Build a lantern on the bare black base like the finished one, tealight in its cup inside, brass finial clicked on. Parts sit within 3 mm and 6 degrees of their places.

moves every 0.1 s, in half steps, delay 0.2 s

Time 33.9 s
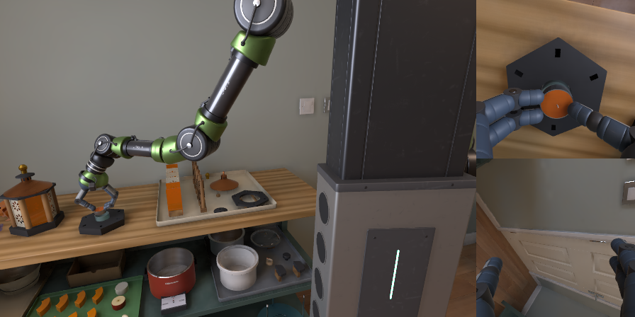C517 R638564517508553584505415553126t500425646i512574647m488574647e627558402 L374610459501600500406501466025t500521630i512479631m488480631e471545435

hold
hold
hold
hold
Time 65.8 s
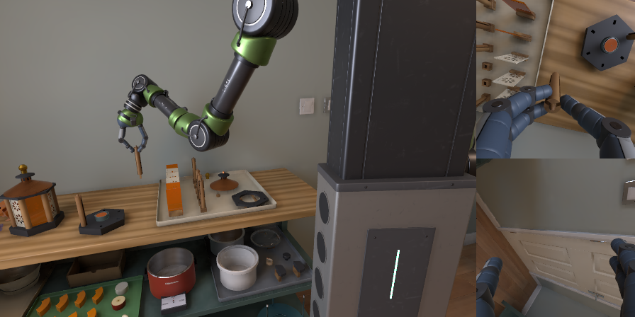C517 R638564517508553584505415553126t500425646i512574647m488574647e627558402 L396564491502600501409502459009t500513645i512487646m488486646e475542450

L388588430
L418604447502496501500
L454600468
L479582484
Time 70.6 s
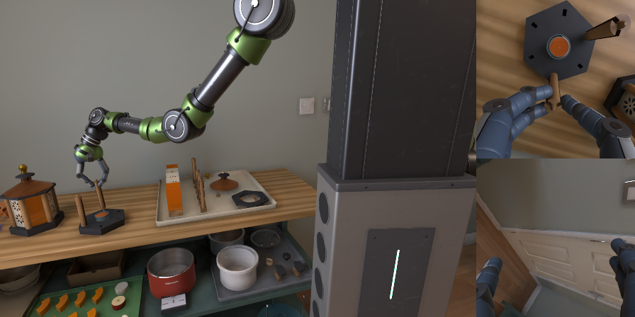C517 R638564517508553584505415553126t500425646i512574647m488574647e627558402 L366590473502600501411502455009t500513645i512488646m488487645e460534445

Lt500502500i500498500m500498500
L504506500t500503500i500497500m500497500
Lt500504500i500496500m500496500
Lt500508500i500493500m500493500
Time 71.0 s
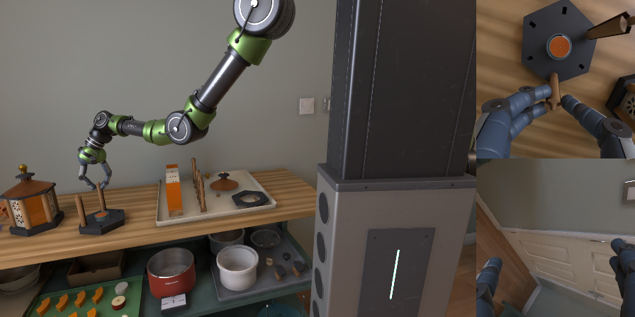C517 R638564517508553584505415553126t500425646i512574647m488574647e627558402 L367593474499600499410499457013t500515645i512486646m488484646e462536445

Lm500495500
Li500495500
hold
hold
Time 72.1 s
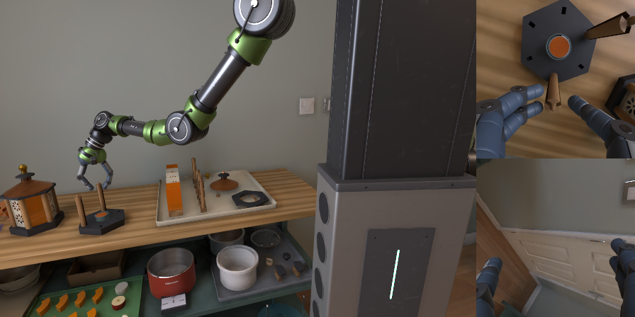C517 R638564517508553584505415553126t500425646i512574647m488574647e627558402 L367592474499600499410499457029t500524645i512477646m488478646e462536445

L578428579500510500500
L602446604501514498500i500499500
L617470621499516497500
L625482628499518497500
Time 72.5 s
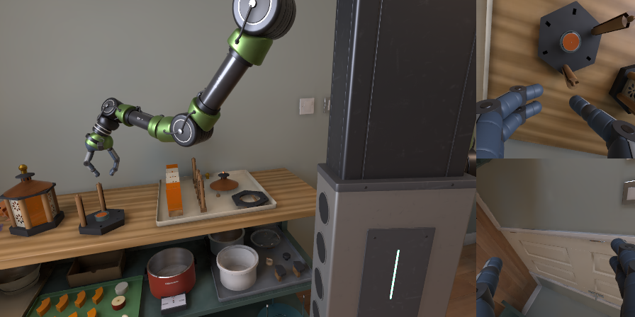C517 R638564517508553584505415553126t500425646i512574647m488574647e627558402 L375581482498600499409498460032t500525645i512477646m488476646e465538447

L628490630499518497500
L628492630501518498500
L628494630501518498500
L627494632501518498500
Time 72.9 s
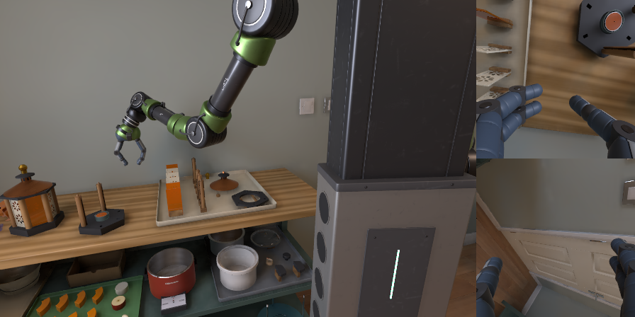C517 R638564517508553584505415553126t500425646i512574647m488574647e627558402 L394578502499600499405499469032t500525645i512476646m488476646e475541453

L627494632501518498500
L627494632501518498500
L627498632501518498500
L625502628501518498500
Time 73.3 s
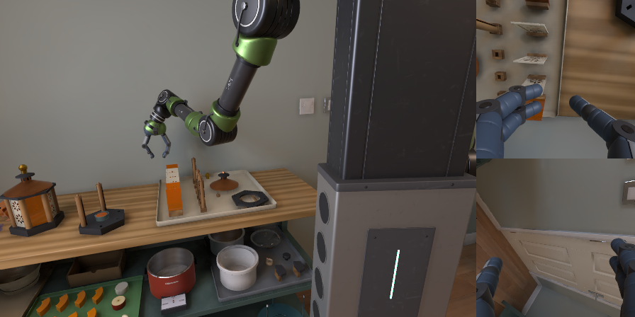C517 R638564517508553584505415553126t500425646i512574647m488574647e627558402 L414578523500600499402499478032t500525645i512476646m488476646e483541461

L617512621503516499500
L606524609503514499500
L580538580
L553542551501508498500
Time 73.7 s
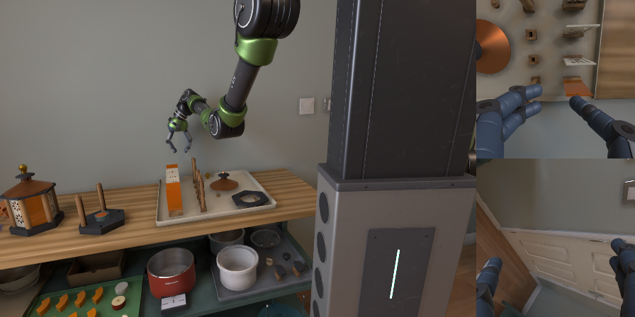C517 R638564517508553584505415553126t500425646i512574647m488574647e627558402 L433579544500600499401500487032t500525645i512476646m488476646e490539470

L528534523
hold
L504506500502500501500
hold
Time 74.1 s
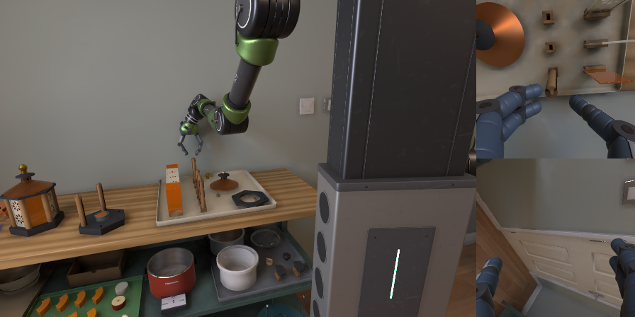C517 R638564517508553584505415553126t500425646i512574647m488574647e627558402 L442585553501600500400500492032t500525645i512476646m488476646e494536475

hold
L501498498500500500500
hold
hold
L501514498t500495500i500504500m500504500
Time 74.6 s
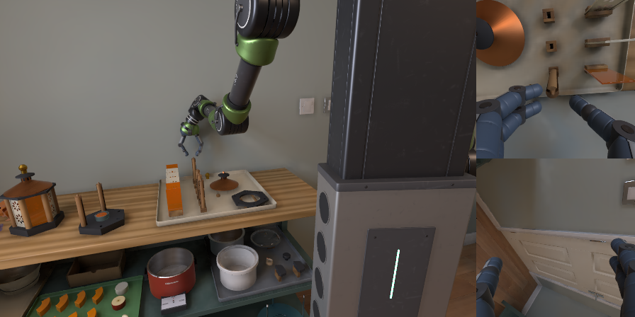C517 R638564517508553584505415553126t500425646i512574647m488574647e627558402 L442586553500600500400500491032t500525645i512476646m488476646e494536475

L503532499
L504544498i500504500
L504544498t500498499i500502500m500501500
L504530498t500495498i500504499m500504499
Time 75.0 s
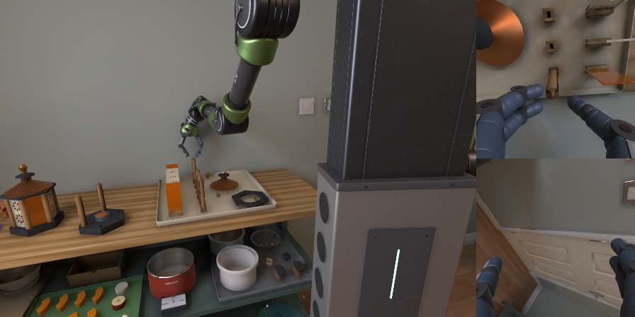C517 R638564517508553584505415553126t500425646i512574647m488574647e627558402 L442587553500600500400500492026t500522645i512478646m488479646e494536475

Lt500499500i500501500m500500501
Lt500497500i500502500m500502500
L501500498t500500502i500502501m500502501
Lt500497501i500504500m500505500
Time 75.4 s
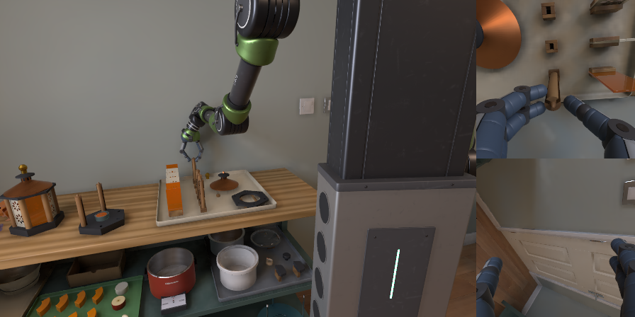C517 R638564517508553584505415553126t500425646i512574647m488574647e627558402 L442593553500600500400500492020t500518644i512482646m488481646e494536475

Lt500496500i500504500
Lt500495500i500505500m500505500
Lt500498500i500501500m500501500
Lt500496498i500503499m500503499
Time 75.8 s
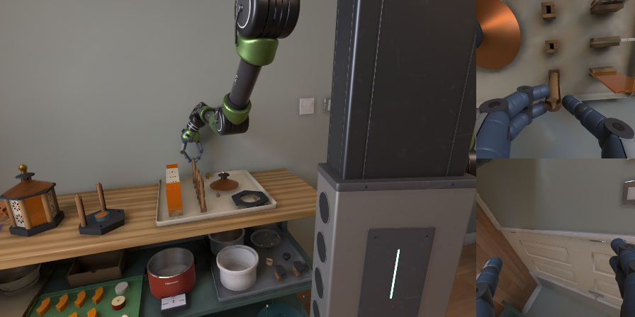C517 R638564517508553584505415553126t500425646i512574647m488574647e627558402 L442594553500600500400500492014t500516646i512485646m488484647e494536475

Lt500493497i500505498m500506498
Lt500492497
L501496498i500506498m500507498
L501482498
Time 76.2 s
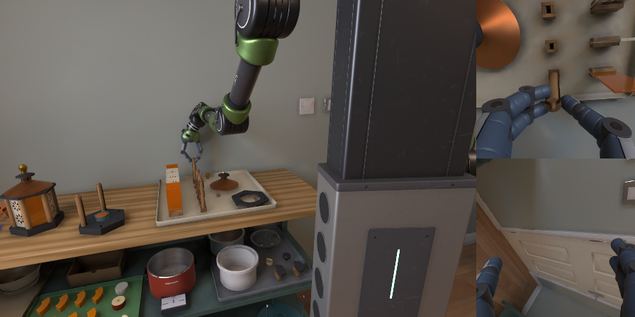C517 R638564517508553584505415553126t500425646i512574647m488574647e627558402 L442594553500600500400500492011t500514645i512486646m488486647e494536475

L501464498i500507498
L502450497t500493497i500506498
L502448497
L502462497
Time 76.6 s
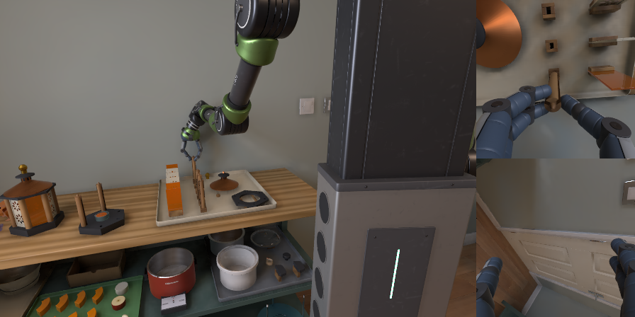C517 R638564517508553584505415553126t500425646i512574647m488574647e627558402 L442591553500600500400500492009t500513645i512487646m488486647e494536475

hold
L501490498
hold
hold
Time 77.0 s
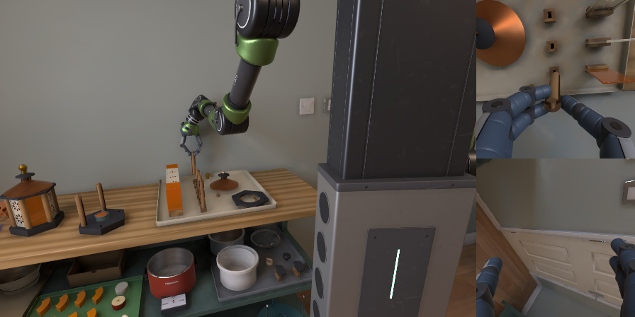C517 R638564517508553584505415553126t500425646i512574647m488574647e627558402 L442585553500600500400500492009t500513645i512487646m488486647e494536475

hold
L500478496
L500454493500496500500
L495422485503484502500
L488404474511468505500
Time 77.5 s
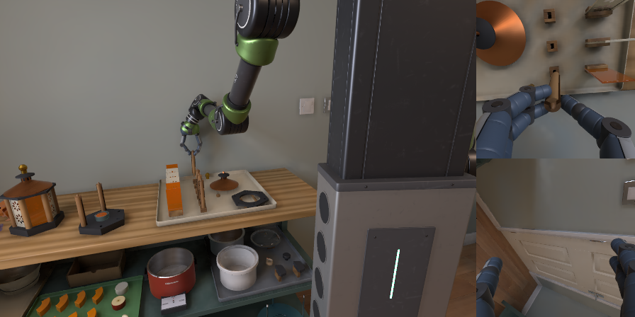C517 R638564517508553584505415553126t500425646i512574647m488574647e627558402 L442584553500600500400500492009t500513645i512487646m488486647e494536475

L478404453528442511500
L471420431547420519500
L464448415561402520500
L459472405567394517500
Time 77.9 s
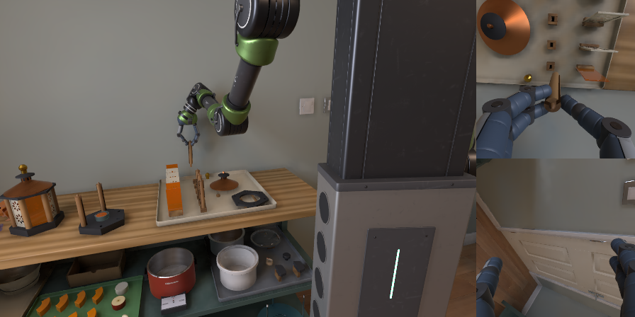C517 R638564517508553584505415553126t500425646i512574647m488574647e627558402 L440570549496600508404499472009t500513645i512487646m488486647e493537474

L457494404572392510500
L455506404575394505500
L455512404578394498500
L453514403578396490500
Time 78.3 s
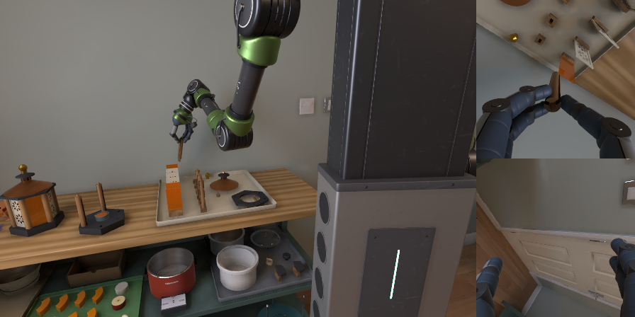C517 R638564517508553584505415553126t500425646i512574647m488574647e627558402 L433566535475590536434511426009t500513645i512487646m488486647e496546460

L451514399577398483500
L449516398577400476500
L449516398574402469500t500494498m500507497
L449516398573404464500
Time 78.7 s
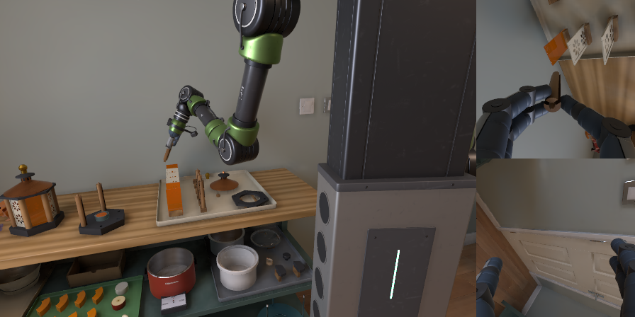C517 R638564517508553584505415553126t500425646i512574647m488574647e627558402 L425568521453572551483549415009t500513645i512487646m488486647e499553445

L447514397570404457500
L447514397568404453500
L447512397564404448500
L446512399561406446500
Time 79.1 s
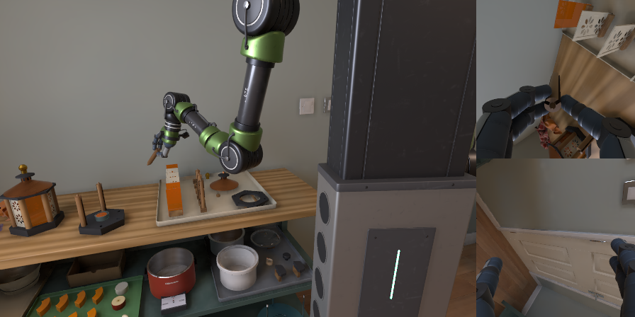C517 R638564517508553584505415553126t500425646i512574647m488574647e627558402 L416570505440563549535576446009t500513645i512487646m488487646e501556435

L446512399557404444500
L447512402552404441500
L446510403547400438500
L446510406542400434500
